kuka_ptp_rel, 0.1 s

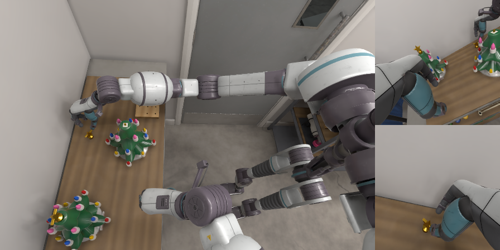R joints 59 26 -24 71 28 -67 35, 927 -298 105, 10 23 -97, 95 -30 3, 16, tips 22 32 153, 23 84 155, 9 54 93. L joints 110 49 -98 125 56 -72 80, 622 83 274, 0 -7 -100, -100 9 0, 30, tips 22 -23 153, 22 -93 155, 9 -54 93. Torso joints 540. Base. Camera 614 178 995, -14 -44 -88, -99 12 10

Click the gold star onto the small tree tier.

R: PTP_REL {A1 0.02, A2 -0.09, A3 -0.03, A4 -0.20, A5 -0.06, A6 0.13, A7 -0.03}
R: GRIP(16.2)
L: GRIP(30.2)
